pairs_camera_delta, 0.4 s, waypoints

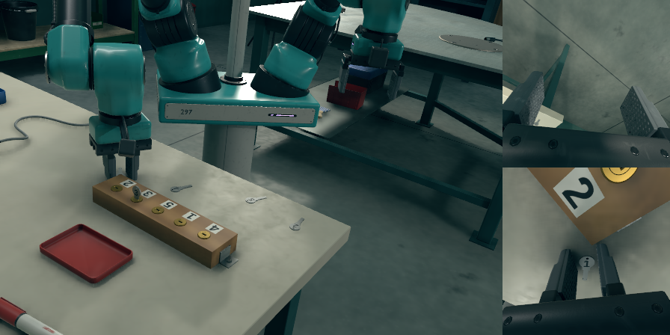R -235 8 866, -11 89 45, -86 14 -49, 27. L 242 -166 1005, -12 88 45, 99 14 -1, 94. Camera 1289, 12 -88 -45

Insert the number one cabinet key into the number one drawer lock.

R: position x=+6 y=+4 z=-10 rotation rx=+0.1 ry=+0.0 rz=+0.0
